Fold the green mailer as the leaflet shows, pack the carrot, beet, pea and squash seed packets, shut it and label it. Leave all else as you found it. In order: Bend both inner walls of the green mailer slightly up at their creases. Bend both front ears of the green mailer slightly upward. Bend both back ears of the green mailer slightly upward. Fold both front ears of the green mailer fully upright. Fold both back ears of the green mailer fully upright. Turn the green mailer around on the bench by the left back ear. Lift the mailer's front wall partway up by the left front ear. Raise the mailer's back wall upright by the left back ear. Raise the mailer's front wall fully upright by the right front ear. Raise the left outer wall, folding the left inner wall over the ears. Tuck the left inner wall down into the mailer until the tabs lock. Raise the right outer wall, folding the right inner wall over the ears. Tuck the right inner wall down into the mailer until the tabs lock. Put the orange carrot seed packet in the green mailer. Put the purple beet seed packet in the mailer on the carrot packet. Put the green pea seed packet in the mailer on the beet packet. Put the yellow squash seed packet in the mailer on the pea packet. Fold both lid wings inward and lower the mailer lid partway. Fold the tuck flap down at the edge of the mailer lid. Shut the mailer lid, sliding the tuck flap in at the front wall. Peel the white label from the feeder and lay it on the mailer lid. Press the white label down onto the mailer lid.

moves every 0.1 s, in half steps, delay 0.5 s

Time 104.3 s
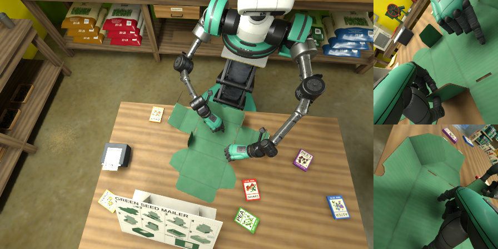C566 R533749360500600498586499449073t515486622i515605624m506543574r490540566l479539560e488721448 L551740315488598487596509474000t517468606i519448608m506457574r490460566l479461560e632682373

Rt497507502 Lt501490495m500500497r500500497l500500498
Lt501489495i500507496m500500497l500500498
Lm500500497r500499497l500499498
Rt497506501 Lm500500497l500499498
Rt498506501
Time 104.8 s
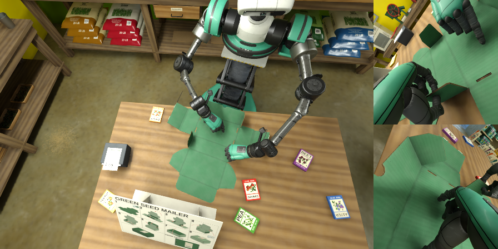C566 R533749360500600499586499448072t515487622i515605624m506543574r490540566l479539560e488721448 L551739315487598487596509474000t518465606i521451606m506455571r490460561l479460556e632682373

Lm500500497r499499499l500499499
Rt498506501
hold
L500500500t502490495r500498499
L502496504498500499500
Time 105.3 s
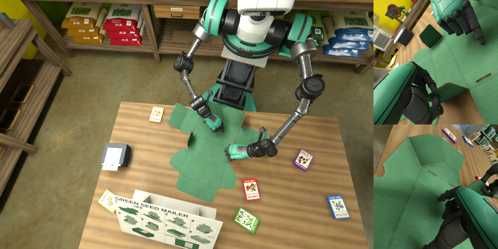C566 R533749360501600498586499448072t515486622i515604624m506543574r490540566l479539560e488721448 L551739315487598487596509474000t517464607i520450607m506455565r490459557l479459552e632682373

L504490511497500500500i502509494
L507486520496500502500
L511484528496500502500
L512484534496500502500
R496528502503498502500 L513486540495500504500
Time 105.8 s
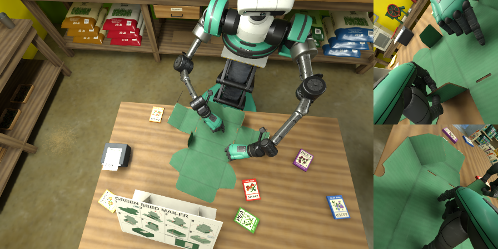C566 R533749360501600499586499448072t515487622i515605624m506543574r490540566l479539560e488721448 L551739315488598486596509474000t517464607i520450607m506455563r490457556l478458551e634681373

L515490544492500504500
L517496548485500506500e562480514
Ri499487503 L517502548480500507500
L517510548477500508500
L515516544477502508500
